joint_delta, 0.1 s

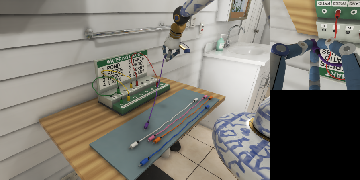R joints -15 19 -16 102 -14 33 -56, 612 -34 214, 46 -21 -86, 39 92 -1, 9, tips 0 -13 145, 12 6 146, -11 5 146. Torso joints 517. Base. Camera -53 631 446, 76 -50 -42, -56 -83 -1

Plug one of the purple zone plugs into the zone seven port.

R658559612377704564327491t500509496i487495493m513494493 B500500500
